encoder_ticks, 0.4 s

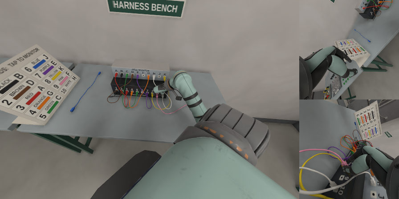R joints -5 32 26 129 90 -105 -15, 357 -382 98, 26 -23 -94, 67 74 0, 1, tips 13 29 104, 13 48 105, 6 38 53. L joints 68 89 -38 104 121 -82 10, 495 331 352, 18 18 -97, -72 70 -1, 15, tips 13 -20 104, 13 -59 105, 5 -36 62. Torso joints 296. Base. Head -41 48. Camera 87 -52 569, 45 -44 -78, -66 -75 5
1991,2414,2342,3518,3069,848,1882,1,13,29,104,13,48,105,6,38,53,2820,3061,1612,3233,3422,1117,2165,15,13,-20,104,13,-59,105,5,-36,62,296,0,0,2048,1577,2593

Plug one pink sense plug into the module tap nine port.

1990,2357,2345,3452,2993,893,1805,0,14,42,99,15,35,100,6,38,52,2820,3060,1612,3233,3421,1117,2165,15,13,-19,105,13,-58,105,5,-37,62,296,0,0,2048,1577,2593
